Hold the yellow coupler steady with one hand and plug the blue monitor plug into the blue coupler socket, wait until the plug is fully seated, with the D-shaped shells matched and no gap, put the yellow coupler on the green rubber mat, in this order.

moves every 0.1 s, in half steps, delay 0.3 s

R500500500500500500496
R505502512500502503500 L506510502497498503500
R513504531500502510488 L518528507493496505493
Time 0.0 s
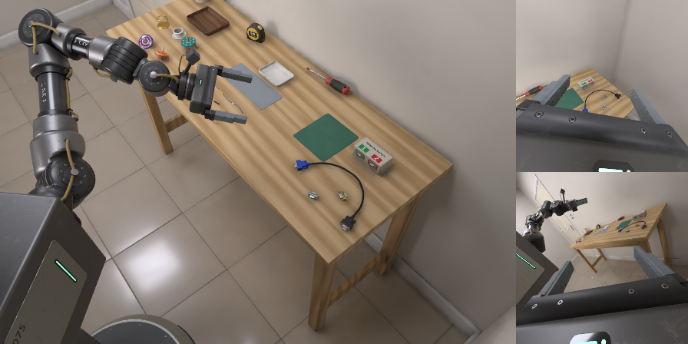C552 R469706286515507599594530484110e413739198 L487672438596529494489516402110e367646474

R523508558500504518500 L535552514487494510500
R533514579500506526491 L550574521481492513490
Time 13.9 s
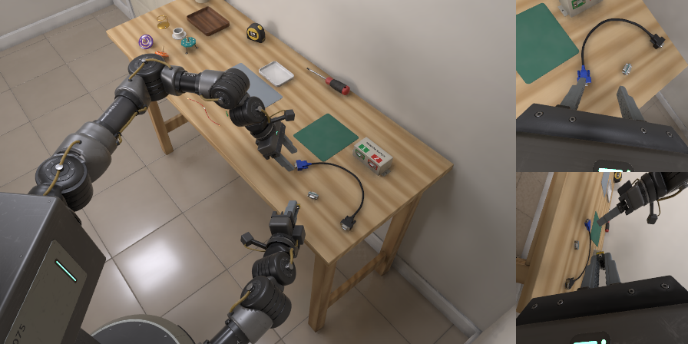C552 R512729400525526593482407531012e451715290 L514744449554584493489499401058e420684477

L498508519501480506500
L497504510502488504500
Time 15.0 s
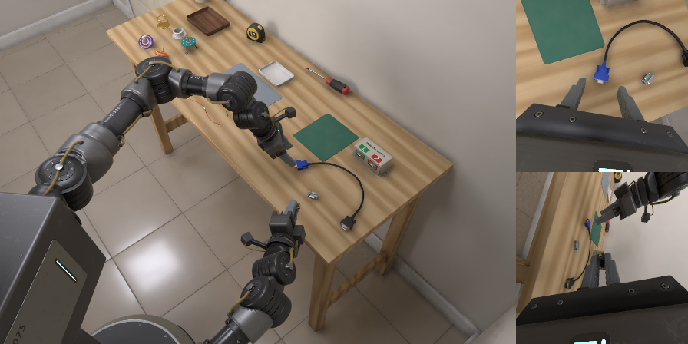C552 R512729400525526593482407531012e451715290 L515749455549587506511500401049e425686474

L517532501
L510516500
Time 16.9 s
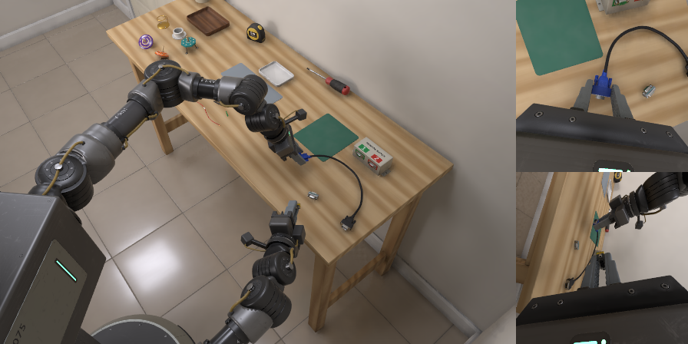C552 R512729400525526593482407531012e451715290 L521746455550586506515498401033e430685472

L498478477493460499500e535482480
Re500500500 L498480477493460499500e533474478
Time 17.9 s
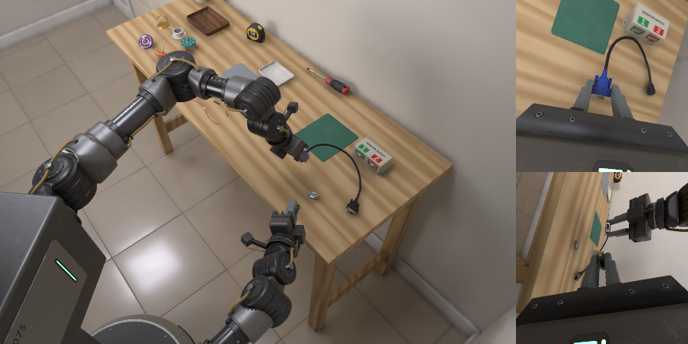C552 R512729400525526593482407531012e451715290 L519735444540588524573486433033e445670461

L489492434484462500500e534450453
L488494420483464499500e535454448
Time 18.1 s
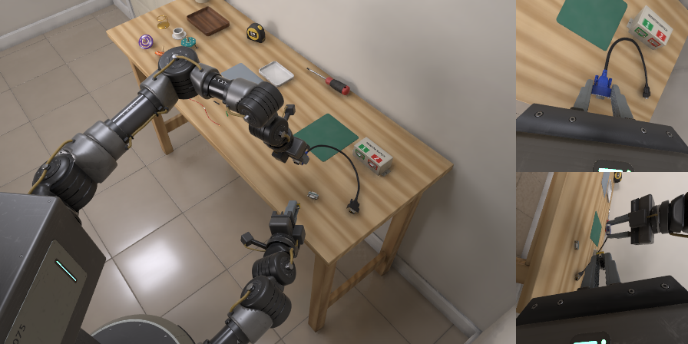C552 R512729400525526593482407531012e451715290 L519734440537589526581483443033e448664458

L488496405482470500500e533450444
L490496399480474499500e530448442
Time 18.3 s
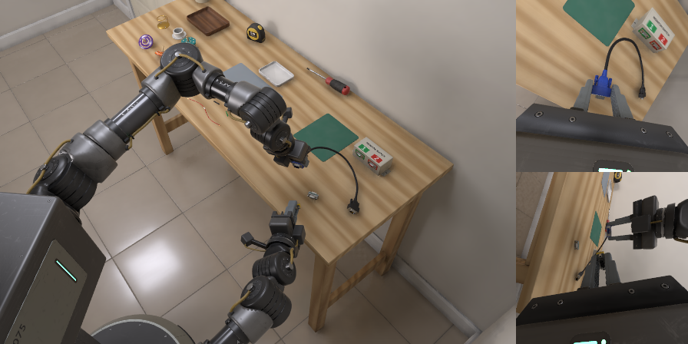C552 R512729400525526593482407531012e451715290 L518733435533590527587481455033e451660453

L490496409483480499500e523450447
L489494426488486498500e516460456
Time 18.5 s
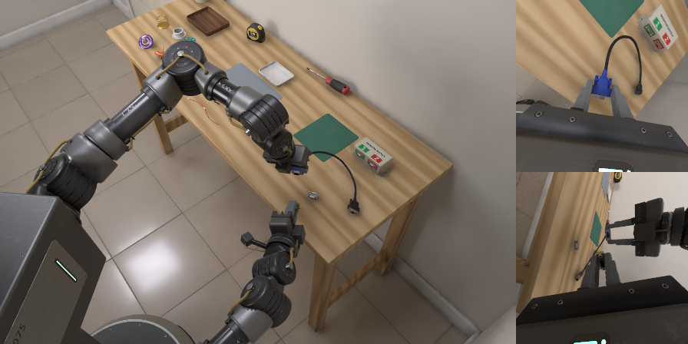C552 R512729400525526593482407531012e451715290 L517733427531592526592478467033e455655448

L490494450e510474469
L492494465497498500500e507484479
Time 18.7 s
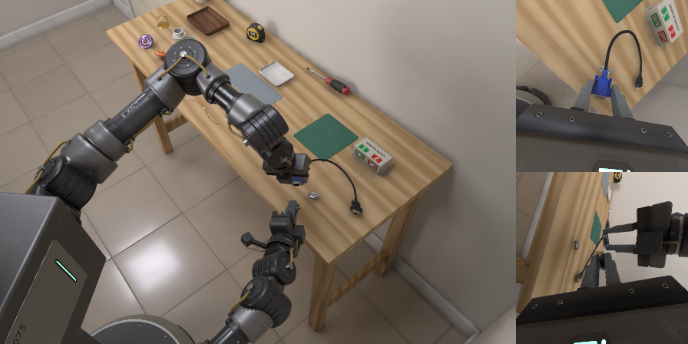C552 R512729400525526593482407531012e451715290 L516732417529593522594476476033e457650442

L495496481
hold
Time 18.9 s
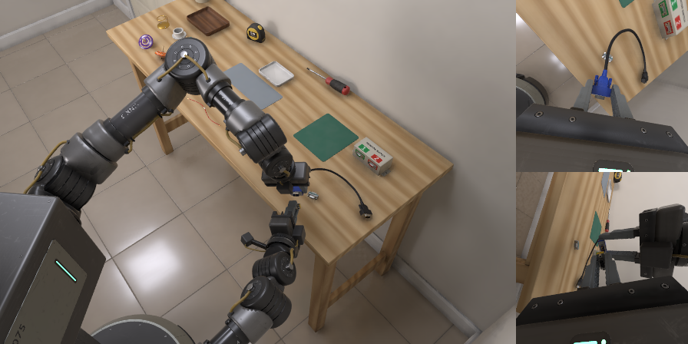C552 R512729400525526593482407531012e451716290 L515732411529594521595475481033e458647439

L498498499
hold
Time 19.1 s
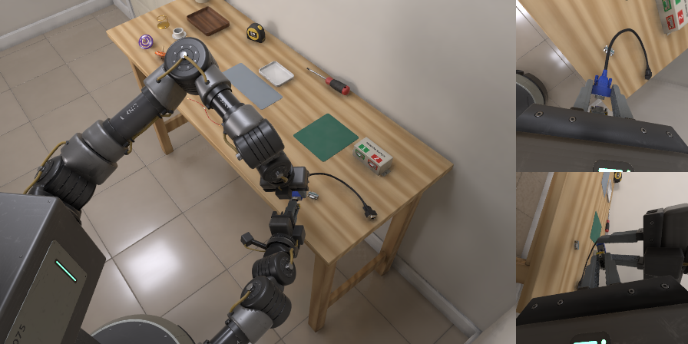C552 R512729400525526593482407531012e451715290 L514731408528594520595475481033e459646437

hold
L503498497
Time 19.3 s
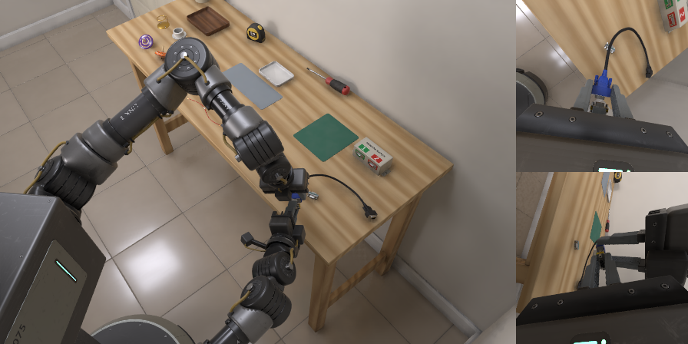C552 R512729400525526593482407531012e451715290 L514731407528594520595475481033e459646437

L504496495
L504496493
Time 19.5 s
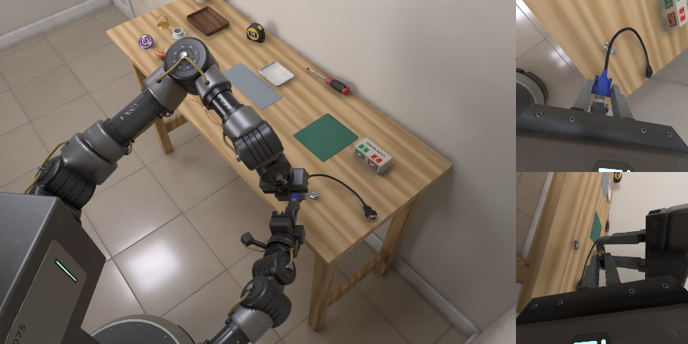C552 R512729400525526593482407531012e451715290 L514731407528594520595475481033e459646437

L499496492
L498496490
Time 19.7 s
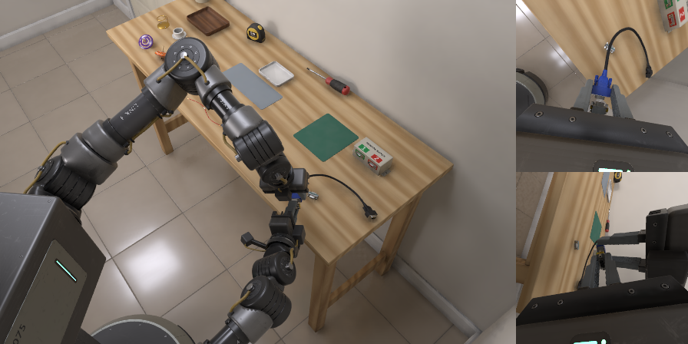C552 R512729400525526593482407531012e451715290 L514731407528594520595475481033e459646437

R500500500 L496496489
R500500503 L496496489
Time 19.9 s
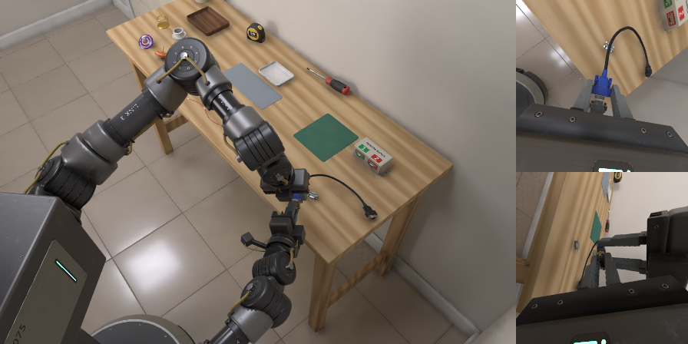C552 R512729400525526593482407531012e451715290 L514731406528594520595475481033e459646436

R502502504 L496496486
R502502507 L496494483
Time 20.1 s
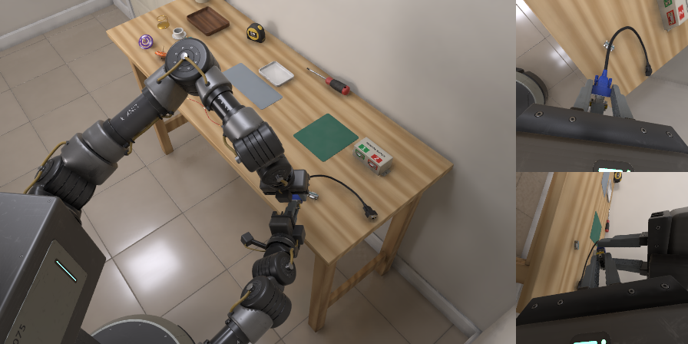C552 R512729399525526593482407531012e451715290 L514731406528594520595475481033e459645436

R502502510e503486505 L494492479
R503502513e505482507 L493492476
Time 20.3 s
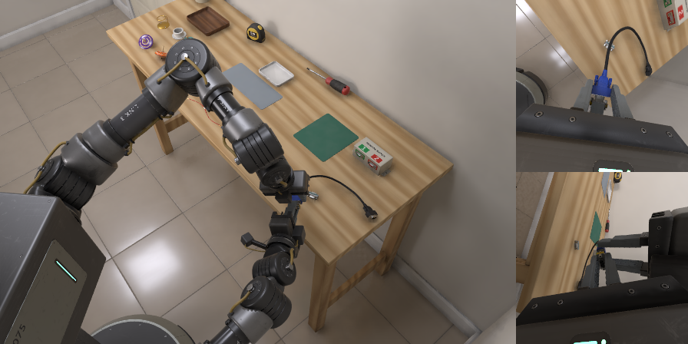C552 R512729399525526593482407531012e451715290 L514731405528594521595475482033e460645435

L493492476
hold
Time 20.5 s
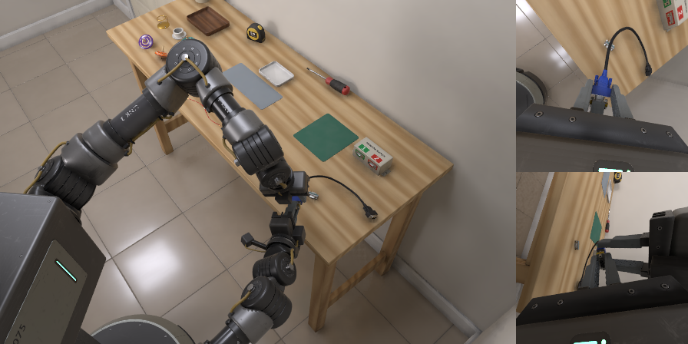C552 R512729399524526593482407531012e452715289 L514730405528593522595475482033e460645434

hold
R501502511 L496496489
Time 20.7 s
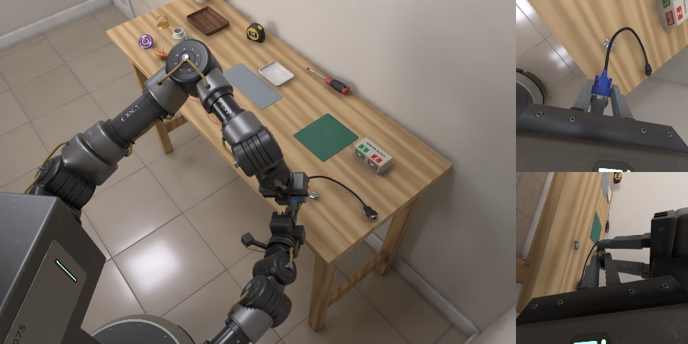C552 R512729399524526594482407531012e452714288 L514730404529593522595475482033e460645434

R502500507 L497496495
R500500503 L499498502
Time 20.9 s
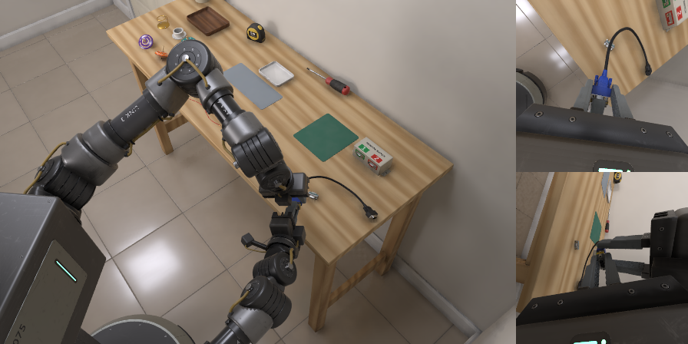C552 R512729399524526594482407531012e452714288 L514730404529593522595475482033e461645434

R500500500 L501500506
hold
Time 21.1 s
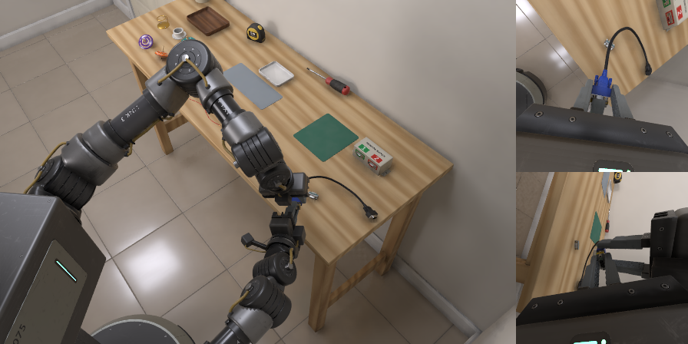C552 R512729399524526593482407531012e452714288 L514730404528593521595475482033e460645434

R500500497 L501500506
hold
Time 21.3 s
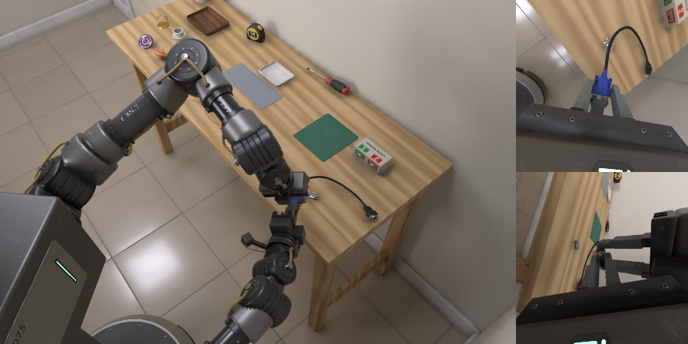C552 R512729400525526593482407531012e452714289 L514730404528594520595475481033e460645435

hold
R500500500
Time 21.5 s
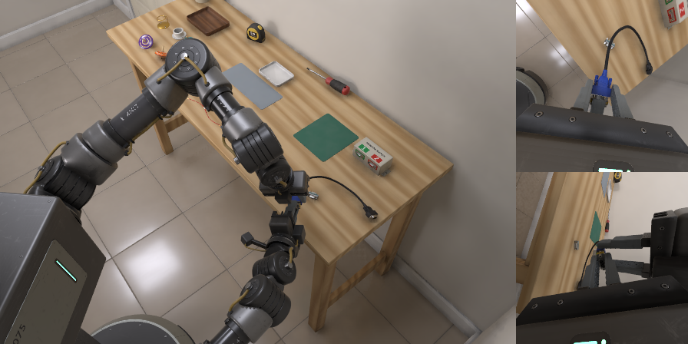C552 R512729400525526593482407531012e452714289 L514730404528594519595475481033e460645436

hold
hold
hold
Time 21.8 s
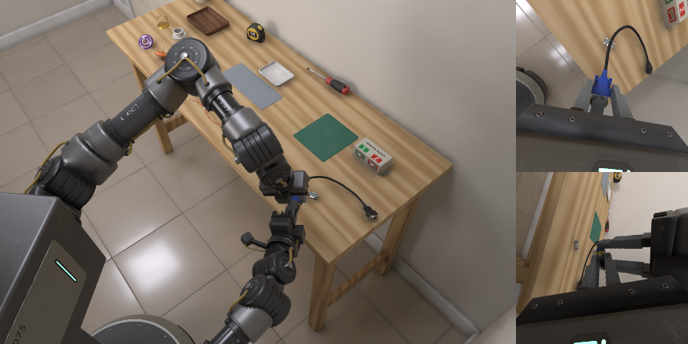C552 R512729400525526593482407531012e452714289 L514730405528594519595475481033e459645436

R500500500
hold
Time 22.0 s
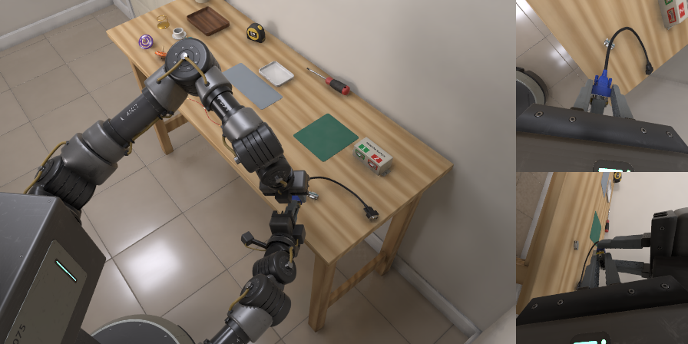C552 R512729400525526593482407531012e452714289 L514730405528594519595475481033e459645436

hold
hold
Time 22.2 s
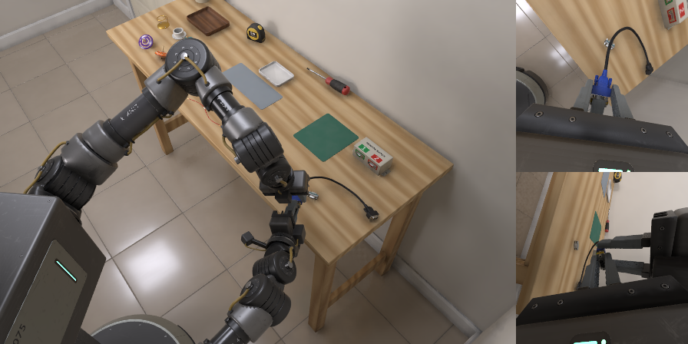C552 R512729400525526593482407531012e452714289 L514730405528594520595475481033e459645436

hold
R500498497500500500520
hold
